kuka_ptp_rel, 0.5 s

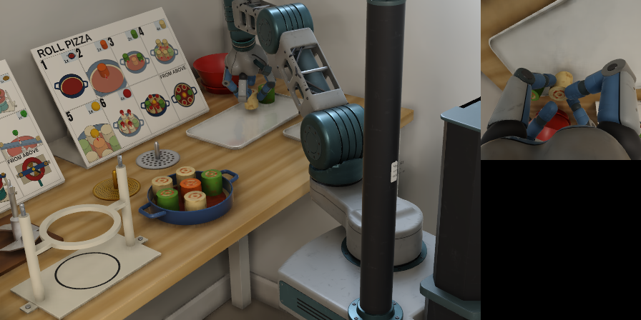R joints 15 0 44 60 22 60 -72, 734 -262 54, 19 -24 -95, 80 60 1, 31, tips 0 -24 156, 21 0 125, 0 25 158, -21 0 125. Torso joints 518. Camera -734 979 812, 70 -57 -44, -65 -76 -5

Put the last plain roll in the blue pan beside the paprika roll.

PTP_REL {A1 -1.16, A2 -1.79, A3 -15.65, A4 13.42, A5 -2.72, A6 4.27, A7 -7.75}
GRIP(15.2)
